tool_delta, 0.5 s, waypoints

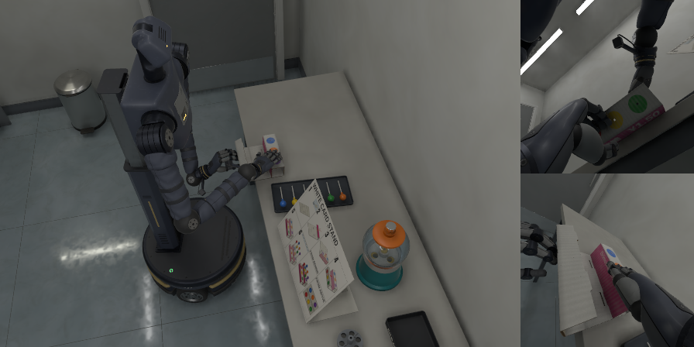R -80 1668 1360, 12 97 20, 46 -23 86, 30, tips 55 104 74, 27 143 98, 4 154 101, -18 145 97, -40 122 85. L -199 1683 1436, 97 14 19, -14 99 -3, 30, tips 15 -24 124, 21 -69 125, 4 -70 125, -13 -69 122, -27 -72 110. Base. Camera 2453, -4 78 63, 100 6 0

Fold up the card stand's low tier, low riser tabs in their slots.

R505488522515502498485t500500500i497499500m510470523r500499501l500500500 L500479537484500500470t501485496i500508499m500505499r500500500l500502500 B500500500
